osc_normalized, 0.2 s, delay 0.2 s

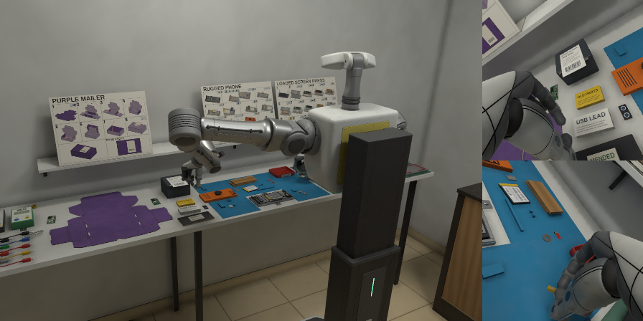R 565 -179 60, -1 0 -100, 82 57 -1, 0, tips 19 44 123, 20 59 124, 7 48 69, -11 46 62. L 460 461 152, 0 0 -100, -97 -24 1, 5, tips 17 -36 122, 19 -66 124, 7 -47 80, -11 -43 71. Base. Camera -1085 1025 896, 83 -43 -35, -45 -89 2

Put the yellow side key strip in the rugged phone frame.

[-0.072, 0.293, 0.010, -0.009, 0.005, -0.241, 1.00, 0.000, 0.000, 0.000, 0.000, 0.000, 0.000, 0.000, 0.000, 0.000, 0.000, 0.000, 0.000, 0.000, 0.000, 0.000, 0.000, 0.000, 0.000, 0.91, 0.000, 0.000, 0.000, 0.000, 0.000, 0.000, 0.000, 0.000, 0.000, 0.000, 0.000, 0.000, 0.000, 0.000, 0.000]
